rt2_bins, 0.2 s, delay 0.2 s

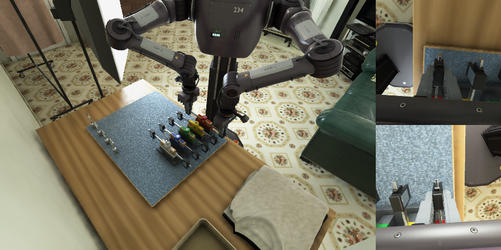R 239 -138 834, 0 0 -100, -85 53 0, 14. L 358 57 833, 0 0 -100, 85 -52 0, 14. Base. Camera 1007 43 1542, -67 -16 -73, -24 97 0

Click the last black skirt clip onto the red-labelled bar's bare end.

0 128 128 129 128 128 128 195 128 128 129 128 128 128 195 128 128 128
